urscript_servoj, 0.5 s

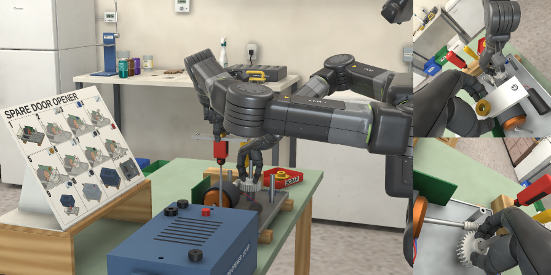R joints 103 47 -117 117 -130 77 -74, 481 -228 111, 0 0 -100, 90 -44 0, 22, tips 16 27 124, 24 63 125, 6 65 125, -10 43 56, -22 42 51. L joints 99 16 -82 71 114 -70 -37, 512 -42 278, 0 0 -100, 0 100 0, 34, tips 15 -22 124, 24 -71 125, 6 -71 125, -10 -43 56, -22 -42 51. Torso joints 297. Base. Camera 11 1463 630, 33 -92 -22, -94 -34 0
servoj([1.7950, 0.8241, -2.0392, 2.0396, -2.2762, 1.3354, -1.2922]) # right
rq_move(197) # right
set_thumb([0.016, 0.027, 0.124]) # right
set_index([0.024, 0.063, 0.125]) # right
set_middle([0.006, 0.065, 0.125]) # right
set_ring([-0.010, 0.043, 0.056]) # right
set_little([-0.022, 0.042, 0.051]) # right
servoj([1.7210, 0.2836, -1.4358, 1.2341, 1.9924, -1.2293, -0.6384]) # left
rq_move(165) # left
set_thumb([0.015, -0.022, 0.124]) # left
set_index([0.024, -0.071, 0.125]) # left
set_middle([0.006, -0.071, 0.125]) # left
set_ring([-0.010, -0.043, 0.056]) # left
set_little([-0.022, -0.042, 0.051]) # left
set_torso([0.297])
set_base([0.000, 0.000, 0.0000])

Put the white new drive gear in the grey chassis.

servoj([1.8193, 0.8305, -2.0275, 2.0477, -2.2478, 1.3499, -1.3110]) # right
rq_move(142) # right
set_thumb([0.015, 0.015, 0.124]) # right
set_index([0.023, 0.078, 0.125]) # right
set_middle([0.006, 0.075, 0.125]) # right
set_ring([-0.010, 0.043, 0.059]) # right
set_little([-0.022, 0.042, 0.054]) # right
rq_move(205) # left
set_thumb([0.017, -0.056, 0.112]) # left
set_index([0.022, -0.053, 0.120]) # left
set_middle([0.005, -0.053, 0.118]) # left
set_ring([-0.010, -0.042, 0.056]) # left
set_little([-0.022, -0.041, 0.052]) # left
set_base([0.000, 0.000, -0.0003])
